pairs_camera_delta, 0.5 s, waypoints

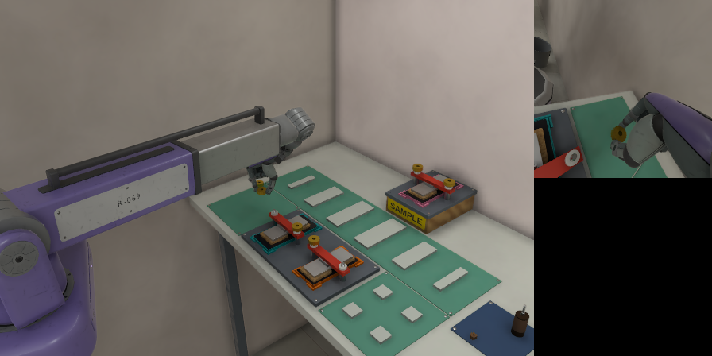R -16 30 1307, 7 86 51, -91 -15 39, 4, tips 15 28 122, 16 63 122, 7 32 72, -8 28 66, -17 31 57. Base. Camera 766, -7 -86 -50

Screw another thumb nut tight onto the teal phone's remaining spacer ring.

position x=+29 y=+22 z=-52 rotation rx=-2.7 ry=-20.3 rz=-11.4 grip=-4 thumb thumb_x=+1 thumb_y=+12 thumb_z=-3 index index_x=+2 index_y=-12 index_z=-3 middle middle_x=+0 middle_y=+1 middle_z=-2 ring ring_x=+0 ring_y=+0 ring_z=-3 little little_x=+0 little_y=+0 little_z=-1 | base forward=+0 left=+0 turn_left=+0.0
